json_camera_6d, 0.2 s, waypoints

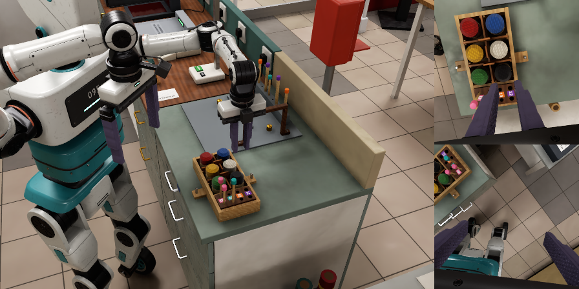R -179 -12 951, 1 76 65, -45 58 -68, 128. L 70 5 1280, 1 75 66, 94 -23 25, 27. Base. Camera 1024, -1 -76 -64
{"right": {"position": [-0.179, -0.012, 0.951], "rotation": [0.893, 0.285, -0.348, -0.450, 0.579, -0.680], "gripper": 0.128}, "left": {"position": [0.070, 0.005, 1.280], "rotation": [-0.343, -0.619, 0.706, 0.939, -0.234, 0.251], "gripper": 0.027}, "base": [0.000, 0.000, 0.000]}

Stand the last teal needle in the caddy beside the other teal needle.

{"right": {"position": [-0.179, -0.012, 0.951], "rotation": [0.893, 0.285, -0.348, -0.450, 0.578, -0.681], "gripper": 0.128}, "left": {"position": [0.087, -0.059, 1.358], "rotation": [-0.342, -0.625, 0.702, 0.940, -0.232, 0.252], "gripper": 0.027}, "base": [0.000, 0.000, -0.001]}
